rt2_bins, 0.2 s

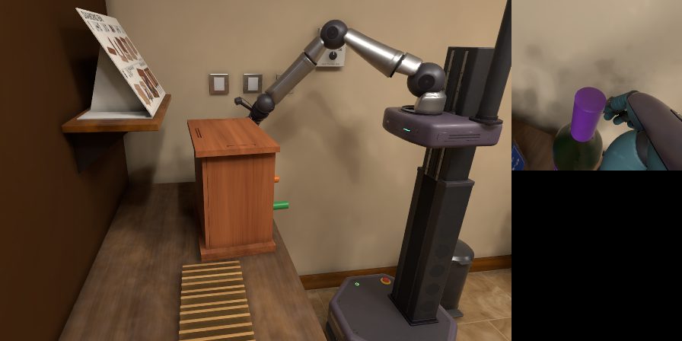R 651 -378 218, 41 1 -91, 0 -100 -1, 96, tips 15 -9 124, 21 102 125, 4 102 125, -13 103 122, -28 100 105. Base. Camera 820 1027 631, -16 -92 -37, -99 17 2

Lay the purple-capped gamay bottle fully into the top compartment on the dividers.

0 135 128 111 128 128 128 1 128 128 128 128 128 128 128 128 128 128 128 128 128 128 128 128 128 128
